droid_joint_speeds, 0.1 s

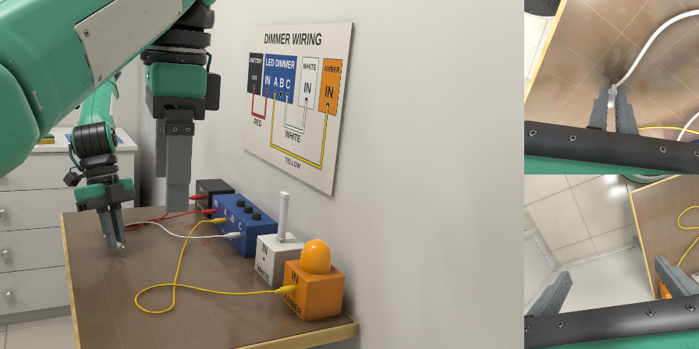R joints 60 63 -41 125 -88 115 -124, 449 -336 288, 0 0 -100, 0 100 0, 110. L joints 75 47 -112 132 -135 58 -137, 394 118 31, 20 -29 -94, 81 58 0, 10. Torso joints 664. Base. Camera 396 -806 424, 30 92 -25, 95 -29 8

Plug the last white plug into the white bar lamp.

[0.00, 0.00, 0.00, -0.01, 0.00, 0.00, -0.01, 0.00, -0.01, -0.44, 0.35, -0.32, 0.18, 0.36, 0.70, 1.00, 0.000, 0.000, 0.000, 0.00]
